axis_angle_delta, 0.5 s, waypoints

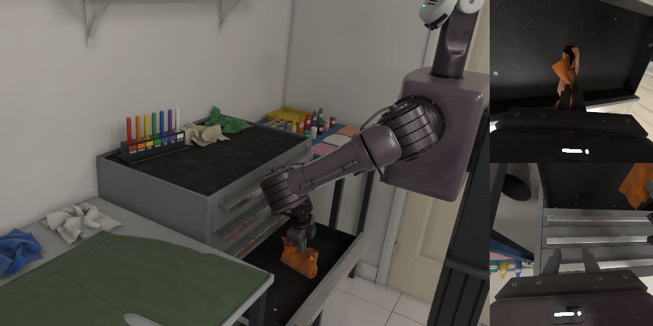R 378 -294 897, 75 13 -65, -17 99 0, 40. L 373 -47 709, -1 -30 -95, -1 -95 30, 4. Base. Camera -105 1159 1545, 48 -79 -39, -84 -54 7

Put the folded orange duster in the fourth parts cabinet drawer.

right gripper: 3.9
left position: -0.3 0.5 -4.3; rotation: -0.74 -0.66 -0.13 0.6; gripper: 0.0
base: 0.0 0.0 0.0
